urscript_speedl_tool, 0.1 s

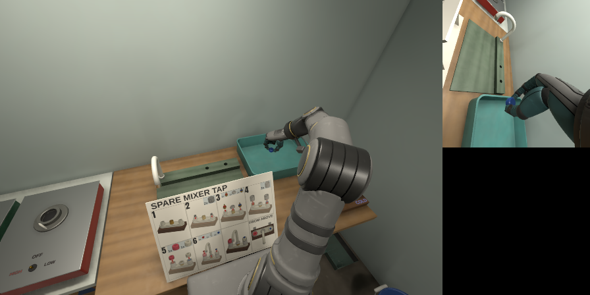R 202 509 541, 8 98 18, -90 -1 44, 7, tips 13 26 104, 13 53 105, 6 38 53. Base. Camera 761, 0 68 73, 100 0 0

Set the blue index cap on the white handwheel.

speedl(in_tool([-0.108, -0.211, -0.007, 0.17, -0.02, 0.72]), a=5)
rq_move(255)
set_thumb([0.000, 0.000, 0.000])
set_index([0.000, 0.000, 0.000])
set_middle([0.000, 0.000, 0.000])
set_base([0.000, 0.000, 0.00])
